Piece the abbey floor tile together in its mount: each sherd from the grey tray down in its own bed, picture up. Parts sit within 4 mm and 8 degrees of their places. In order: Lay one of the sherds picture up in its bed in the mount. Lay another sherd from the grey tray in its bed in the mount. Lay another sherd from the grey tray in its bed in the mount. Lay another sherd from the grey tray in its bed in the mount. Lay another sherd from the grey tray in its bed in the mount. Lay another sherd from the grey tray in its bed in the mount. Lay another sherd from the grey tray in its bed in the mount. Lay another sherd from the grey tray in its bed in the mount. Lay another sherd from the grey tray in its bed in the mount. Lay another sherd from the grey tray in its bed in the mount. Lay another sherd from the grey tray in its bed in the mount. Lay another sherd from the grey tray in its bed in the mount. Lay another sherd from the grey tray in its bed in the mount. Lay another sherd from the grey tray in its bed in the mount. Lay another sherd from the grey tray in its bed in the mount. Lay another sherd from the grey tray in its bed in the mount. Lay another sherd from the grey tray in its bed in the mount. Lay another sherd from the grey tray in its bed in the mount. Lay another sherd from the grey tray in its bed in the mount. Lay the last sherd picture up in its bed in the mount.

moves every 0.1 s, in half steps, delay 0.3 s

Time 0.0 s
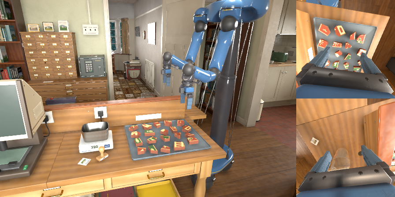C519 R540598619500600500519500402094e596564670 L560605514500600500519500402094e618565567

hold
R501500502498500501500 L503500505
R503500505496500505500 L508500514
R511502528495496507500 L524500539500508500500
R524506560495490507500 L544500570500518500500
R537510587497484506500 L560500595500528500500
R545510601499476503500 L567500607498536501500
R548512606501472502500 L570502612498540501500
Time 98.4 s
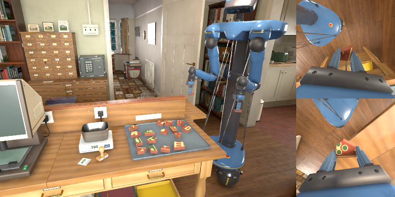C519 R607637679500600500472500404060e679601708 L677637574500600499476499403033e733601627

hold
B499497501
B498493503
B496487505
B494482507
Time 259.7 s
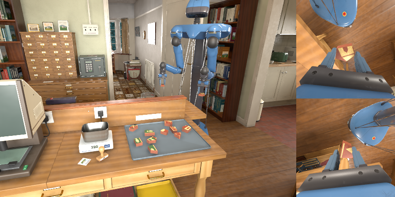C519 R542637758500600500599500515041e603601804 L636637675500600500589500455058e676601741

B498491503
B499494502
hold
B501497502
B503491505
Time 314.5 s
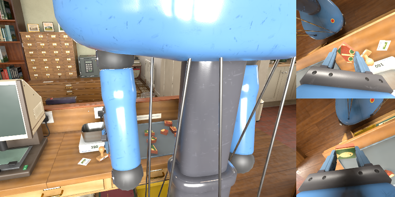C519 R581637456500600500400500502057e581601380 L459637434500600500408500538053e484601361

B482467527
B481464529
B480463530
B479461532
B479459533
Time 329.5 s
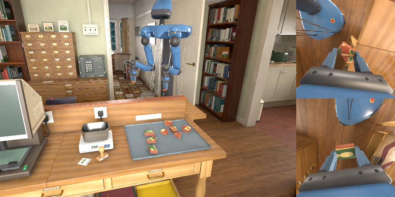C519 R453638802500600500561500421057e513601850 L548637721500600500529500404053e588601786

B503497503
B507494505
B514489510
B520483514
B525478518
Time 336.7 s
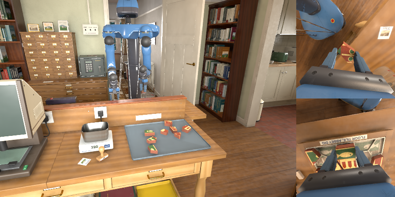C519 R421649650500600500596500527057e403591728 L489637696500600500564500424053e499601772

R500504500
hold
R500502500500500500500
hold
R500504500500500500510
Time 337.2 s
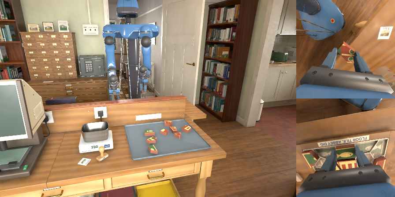C519 R421652650500600500596500527057e403591728 L489637696500600500564500424053e499601772

R500504500500500500508
hold
hold
R500498500
R500488500
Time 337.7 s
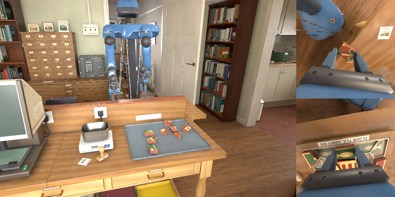C519 R421652650500600500596500527057e403591728 L488637696500600500564500424053e499601772

R499476503 L498498501
R494456510 L493498495498500501500
R486442524 L480500484496502500500
R465450556500494500500 L453500465496506500500
R442468590502490499500 L425500448497508502500
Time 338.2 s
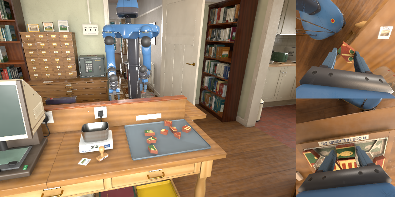C519 R421650650500600500596500527065e403592728 L488637696500600500564500424053e499601772

R432486604500488500500 L407498435495514503500
R430496608497488499500 L398498429497520502500
R431500610496486500500 L394500426499524503500
R433500609496486500500 L396500425499524503500
R431500610498486501500 L397498427500524500500
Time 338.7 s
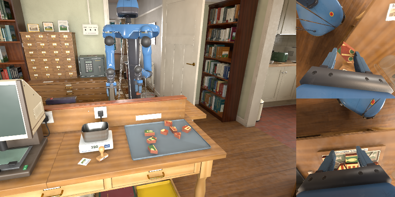C519 R410639667500600499595500532065e397600744 L473637685499600496559497419053e501605758

R432498612499486503500 L397498427502522499500
R432498612500488504500 L397498427503522498500
R429500611502488503500 L396498425505524497500
R431500610504486503500 L396500425503524498500
R434500608505488502500 L399500426500522500500
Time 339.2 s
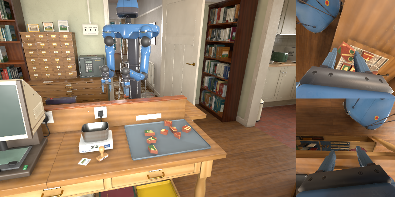C519 R392638697501600495590501544065e392606775 L445638665499600497540498409053e487604731

R443500594505492502500 L402500427498522501500
R453500576505494502500 L405504429498520501500
R470500549 L416510437501512502500
R486500524504500500500 L432516449501506502500
R494500510 L458518466
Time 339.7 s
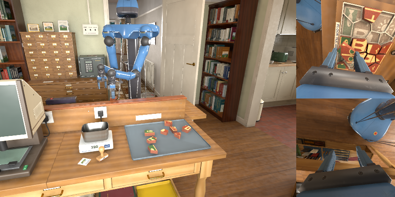C519 R374638726500600497585501553065e401602799 L416638645501600500520500402053e465592707

L481518483
R501500502 L496510493498500501500
L501504497
hold
hold
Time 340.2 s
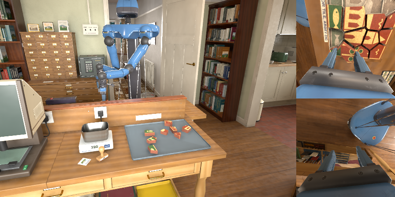C519 R370638732500600500584500554065e405601801 L400642634500600501514501401053e452578695

hold
hold
hold
L501498502
hold
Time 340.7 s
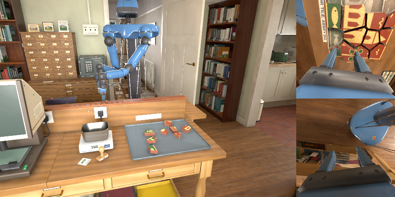C519 R370638732500600500584500554065e405601801 L400643634500600500513500401053e452578694

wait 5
L501498502
hold
hold
hold
L501510502
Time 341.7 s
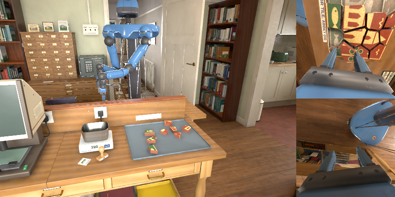C519 R370638733500600500584500554065e405601801 L400643634500600500514500401053e452578695

L501520502
L501522502
L500518500
L500516500
L500510500
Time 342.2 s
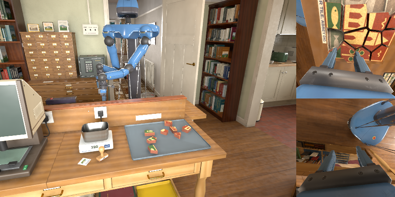C519 R370638733500600500584500554065e405601801 L400646634500600500514500401053e452578695

L500506500
hold
hold
hold
L500500500500500500510
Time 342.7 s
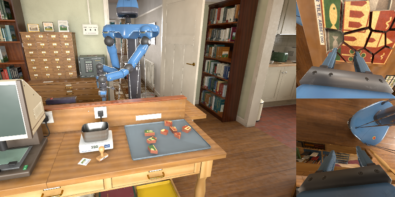C519 R370638733500600500584500554065e405601801 L400649634500600500514500401053e452577694

L500500500500500500508
hold
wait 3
L500494500
L501486502
L508472507500498500500
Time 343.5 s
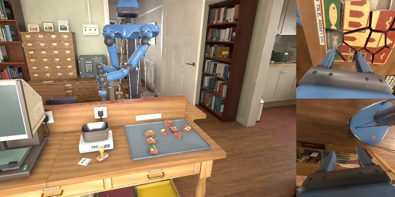C519 R370638733500600500584500554065e405601801 L400649634500600500514500401061e452577694

L519456514500494500500
L544456530500482500500
L574468550500462500500
L593484565500444500500
L599494571500432500500
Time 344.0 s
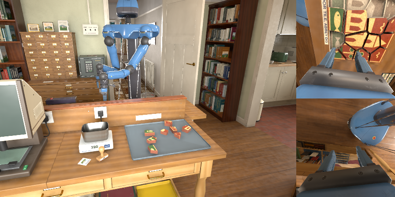C519 R370638732500600500584500554065e405601801 L405641638500600500520500402061e457584699

L602498571502426499500
L602500571500426500500
L602500571499426503500
L601500570497426504500
L601500570497426504500
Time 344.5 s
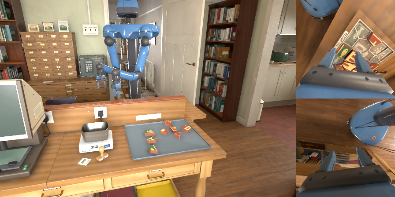C519 R370638733500600500584500554065e405601801 L429638654499600499568500427061e473598715

L602500571499426503500
L604500570501424502500
L601500570503426501500
L601500570503428501500
L601500570504432500500
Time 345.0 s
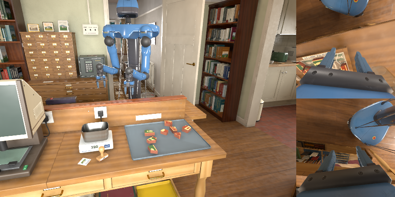C519 R370638733500600500584500554065e405601801 L457638673497600495599502488061e493606739

L594500566503444498500
L580500556503464498500
L558500543505482497500
L534502524505492497500
L515502510
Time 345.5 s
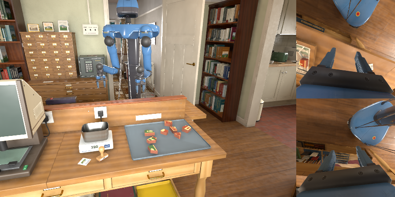C519 R370638733500600500584500554065e405601801 L485637693499600497588503548061e500602769

L505500502
hold
hold
hold
B499501499
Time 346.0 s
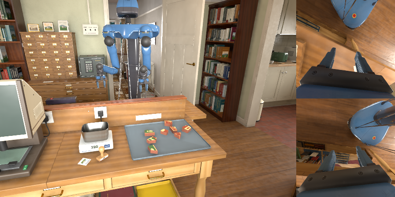C519 R370638733500600500584500554065e405601801 L490637696500600499586500551061e499601772

L500500500 B496505498
B491509495
B486514492
B481519489
B478524487
B474528485
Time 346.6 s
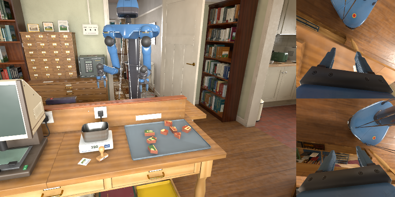C519 R372638734501600500584499554065e408601802 L491638696500600500587500550061e501601773

B472530483
B469533481
B468535480
B466536479
B465536479
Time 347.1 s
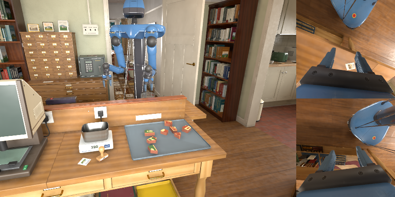C519 R387638747500600500587500549065e426601813 L504638703500600500589500545061e517601779

B465537479
B467536479
B468535480
B470532482
B472529484
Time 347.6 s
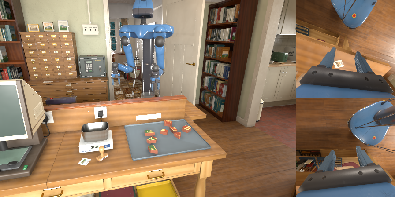C519 R409638763500600500591500542065e453601826 L522637710500600499592500538061e542601785

B476525485
B479522487
B483518490
B488513493
B493508495
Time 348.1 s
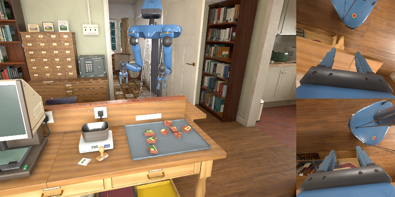C519 R430638776500600500593500536065e478601836 L539638716500600499595501532061e563601789

hold
B498502499
B497505497
B495510494
B493514492
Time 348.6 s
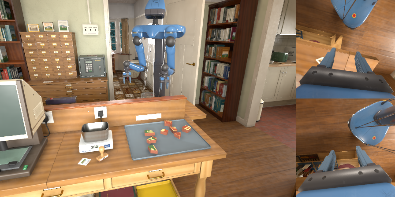C519 R437638780500600500594500533065e487601839 L545638717500600499596501529061e571601790

B491518491
B489522489
B487525486
B486528484
B484531482
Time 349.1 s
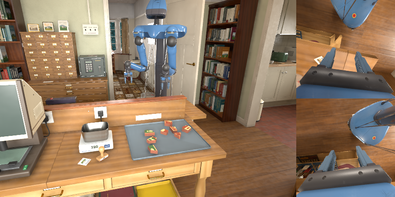C519 R443638782500600500595500531065e494601839 L549638716500600499596500527061e577601788

B483534481
B482536479
B481538478
B480541477
B479543476
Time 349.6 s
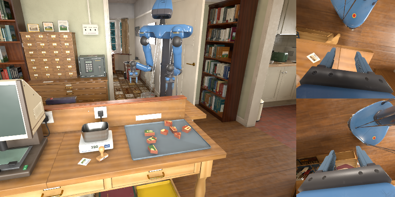C519 R461638786500600500597500525065e519601840 L563637713500600499598500520061e598601782

B478544475
B477545475
B477546474
B477547474
B477547474
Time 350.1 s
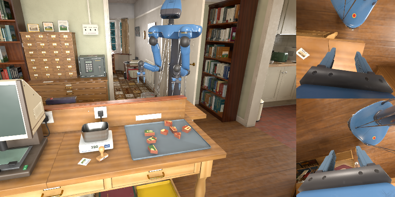C519 R486638790500600500599500515065e549601838 L580638708500600500599500511061e622601773

B478546474
B478545474
B478545475
B479543476
B479542476
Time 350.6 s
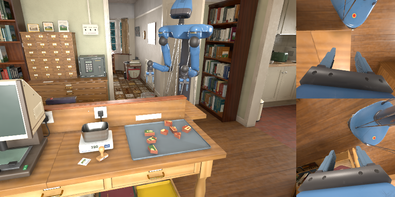C519 R510638791500600500600500506065e574601834 L597638701500600500600500502061e641601763

B480540477
B481537479
B483534481
B484532482
B486529483
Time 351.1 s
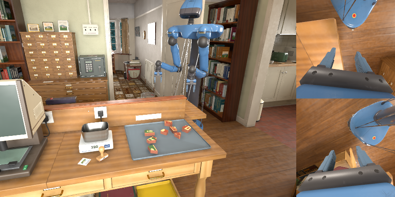C519 R535638790500600500600500497065e602601827 L613638692500600500600500493061e663601750

B487526485
B489522488
B490519490
B492515491
B494511493
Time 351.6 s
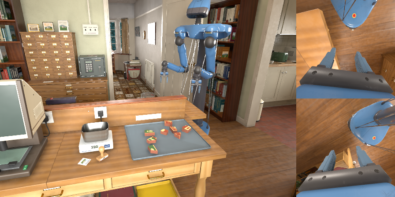C519 R554638788500600500599500490065e625601819 L624638684500600500599500486061e680601738

B497507496
hold
B500502499
L498500501 B499505497
B499511495
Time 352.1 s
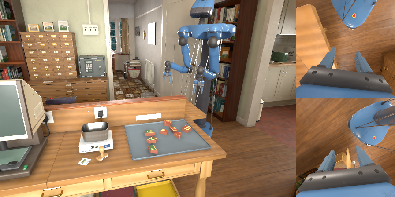C519 R561638787500600500599500487065e631601816 L629638681499600500599501483061e684601734

B499516492
B499520490
B499524488
B499529486
B499533484
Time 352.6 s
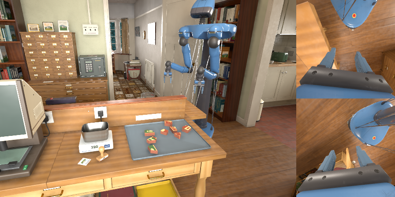C519 R563638785500600500599500486065e634601813 L629637679500600499598500482061e686601731

B498536482
B498539480
B498543478
B498546477
B498549476
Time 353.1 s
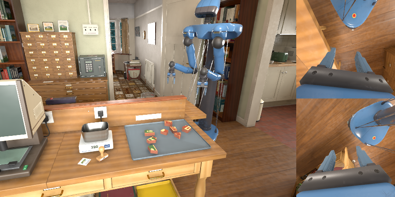C519 R573638776500600500598500480065e646601801 L633638667500600500597500476061e693601715

B499551474
B499553473
B498555472
B498556472
B498557471
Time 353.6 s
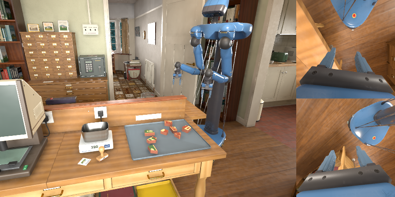C519 R589638762500600500596500472065e663601779 L639638647500600500595500467061e702601690

B498558471
B498559470
B499558471
B499558471
B498557471
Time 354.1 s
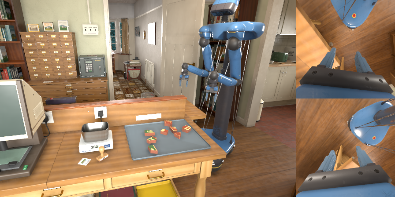C519 R605638743500600500592500461065e681601752 L642638623499600500590500457061e710601659

B498556472
B498554473
B498553474
B498550475
B498547476
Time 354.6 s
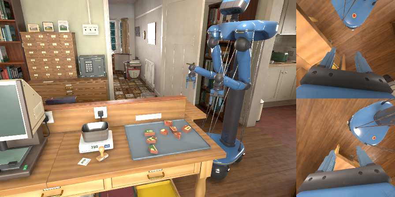C519 R620638721500600500587500451065e696601722 L643638598500600500585500447061e715601626

B499544477
B499542479
B499539481
B498534483
B498530484
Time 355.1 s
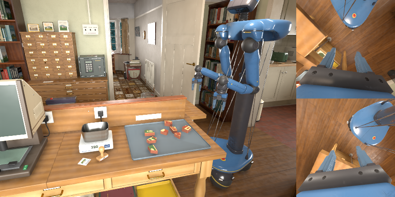C519 R630638701500600500582500443065e706601695 L642638577499600500580500440061e716601598

B499526486
B499522489
B499517492
B499513494
B500509495
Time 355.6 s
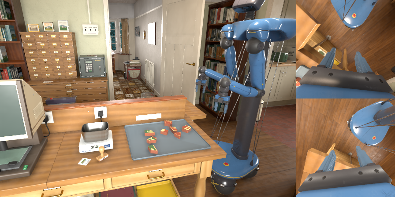C519 R636638688500600500578500438065e712601677 L640638563499600500576500435061e715601579

hold
B501505497
B502512493
B504524485
B507534479
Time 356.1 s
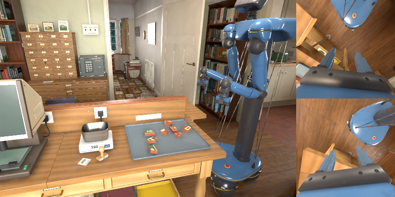C519 R638638683500600500577500436065e713601670 L638638558499600500574500433061e714601572

B509544473
B511551469
B512556466
B513558464
B514559462
